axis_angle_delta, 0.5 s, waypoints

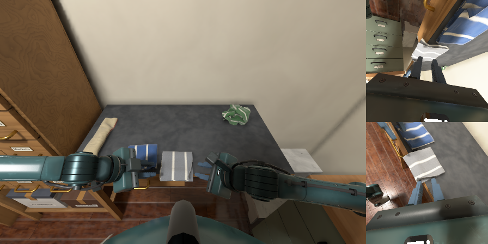R 372 -58 929, 52 52 -67, 85 -32 42, 24. L 372 107 933, 40 -57 -72, 91 25 32, 24. Base. Head 0 42. Camera 113 0 1379, 74 0 -67, 0 -100 0

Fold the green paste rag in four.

right position: -0.1 -0.7 0.9; rotation: -0.04 -0.89 0.46 0.1
left position: -0.2 0.7 0.9; rotation: 0.99 -0.05 -0.13 0.1
base: 0.0 0.0 0.0
